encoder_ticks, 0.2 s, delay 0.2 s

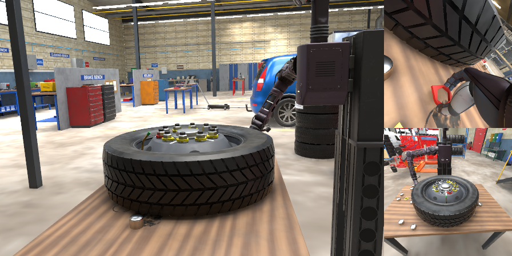R joints 35 85 -94 95 29 6 38, 313 -396 36, 0 0 -100, 89 46 0, 37, tips 12 14 105, 19 63 106, 5 63 105, -8 34 50, -18 33 45. Torso joints 697. Base. Camera 328 1260 463, 17 -97 -17, -99 -16 -3
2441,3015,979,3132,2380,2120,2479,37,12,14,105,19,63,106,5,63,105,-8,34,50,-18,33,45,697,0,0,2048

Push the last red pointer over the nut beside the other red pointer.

2617,3145,895,3300,2435,2055,2480,23,13,22,104,19,59,105,5,59,104,-8,35,48,-18,34,44,697,0,0,2048
